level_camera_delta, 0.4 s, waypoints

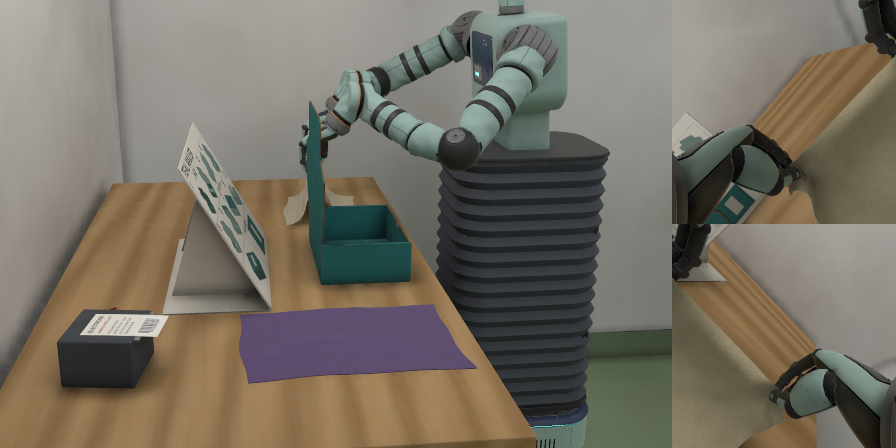R -55 474 2119, -5 100 -1, -100 -5 -1, 0, tips 16 38 102, 17 49 103, 3 37 105. L -54 474 1924, -5 100 0, 100 5 1, 0, tips 17 -35 103, 16 -47 104, 4 -38 105. Base. Camera 600, 0 30 95, 100 0 0

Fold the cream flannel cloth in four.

R488424494501494505500t499516492i499491497m501494496 L498424500499494505501t498481491i500512495m500509495 B500500500
